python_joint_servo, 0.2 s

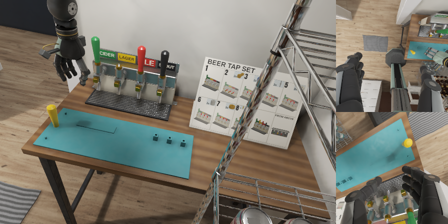R joints 102 32 -123 108 -63 3 94, 486 -178 214, -1 -1 -100, 37 93 -1, 46, tips 0 -33 145, 23 31 146, 0 31 146, -23 31 146. L joints 143 19 -128 93 -72 48 -115, 537 144 543, 0 0 -100, 0 -100 0, 126, tips 0 76 145, 23 -74 147, 0 -74 147, -23 -74 147. Torso joints 898. Base. Camera -111 -552 671, 75 5 -66, 17 -98 12
right.servo_j([1.788, 0.565, -2.142, 1.881, -1.098, 0.047, 1.647])
right.gripper.move(0.046)
right.move_thumb(0.000, -0.033, 0.145)
right.move_index(0.023, 0.031, 0.146)
right.move_middle(0.000, 0.031, 0.146)
right.move_ring(-0.023, 0.031, 0.146)
left.servo_j([2.496, 0.332, -2.232, 1.626, -1.257, 0.839, -2.010])
left.gripper.move(0.126)
left.move_thumb(0.000, 0.076, 0.145)
left.move_index(0.023, -0.074, 0.147)
left.move_middle(0.000, -0.074, 0.147)
left.move_ring(-0.023, -0.074, 0.147)
torso.move(0.898)
base.move(0.000, 0.000, 0.000)

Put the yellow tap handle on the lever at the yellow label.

right.servo_j([1.732, 0.468, -2.147, 1.902, -1.063, -0.014, 1.595])
right.move_index(0.023, 0.031, 0.147)
left.servo_j([2.497, 0.332, -2.232, 1.627, -1.258, 0.840, -2.010])
